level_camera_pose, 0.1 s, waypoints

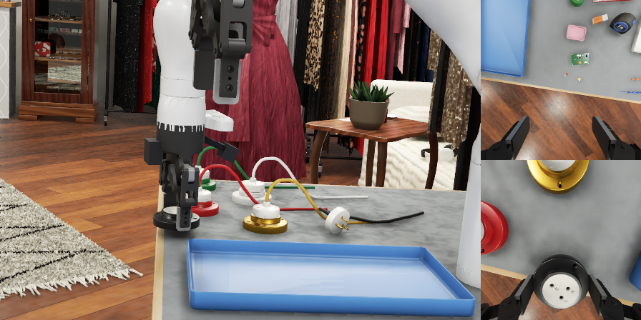R -79 347 1206, 0 100 0, 35 0 -94, 74. L -18 81 715, 0 100 0, 25 0 -97, 85. Camera 380, 1 21 98, 100 -7 0
R480587551500600500535500406074 L495520429500600500525500403085

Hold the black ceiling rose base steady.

R484586550500600500579500438064
